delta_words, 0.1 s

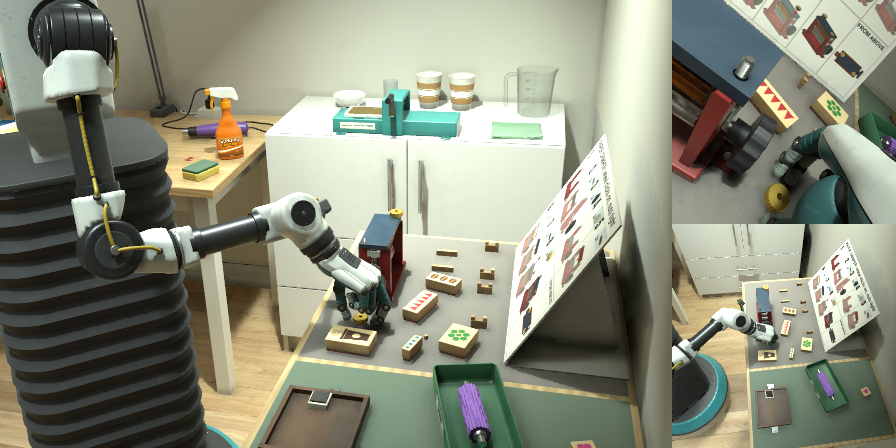R 16 712 1154, 0 100 0, 96 0 -26, 35, tips 15 22 124, 23 72 126, 6 72 125, -10 41 66, -22 39 59. Base. Camera 728, -2 42 91, 100 4 0

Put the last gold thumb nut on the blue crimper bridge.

R right 0 close 10t501509499i500495499m500496499r500500500l501500499 B500500500
